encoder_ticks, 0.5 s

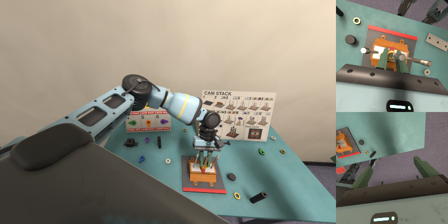R joints 128 58 -109 99 -74 93 15, 446 -344 316, 1 1 -100, 42 -91 -1, 109. L joints 99 12 -115 81 129 -68 79, 378 0 93, -46 -21 -86, -42 91 0, 21. Torso joints 513. Base. Camera 93 39 598, 68 35 -65, 46 -89 0
3504,2703,806,3173,1211,3104,2216,109,3178,2180,736,2965,3511,1277,2943,21,513,0,0,2048

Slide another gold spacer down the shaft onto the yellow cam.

3503,2703,806,3173,1211,3104,2215,109,3171,2178,735,2959,3508,1280,2941,18,513,0,0,2048
